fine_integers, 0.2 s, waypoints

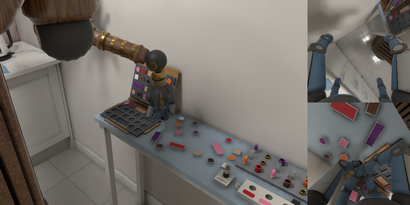R 531 -286 54, 19 -5 -98, 27 96 0, 7, tips 0 -9 178, 34 0 132, 0 18 178, 17 0 149. L 642 258 328, 0 0 -100, 0 -100 0, 195, tips 0 110 179, 110 0 179, 0 -110 179, -110 0 179. Base. Camera -353 -693 709, 76 39 -52, 46 -89 0
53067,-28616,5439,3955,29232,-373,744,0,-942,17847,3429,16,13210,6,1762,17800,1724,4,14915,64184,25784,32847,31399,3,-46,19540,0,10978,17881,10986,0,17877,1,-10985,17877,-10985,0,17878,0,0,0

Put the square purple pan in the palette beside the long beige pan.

54640,-24576,5388,3832,29254,-387,0,0,-307,17496,3467,22,13223,-80,964,17410,1714,4,14934,64202,25764,32847,31411,9,-30,19540,0,10978,17881,10986,0,17877,1,-10986,17877,-10985,0,17878,-2,9,5
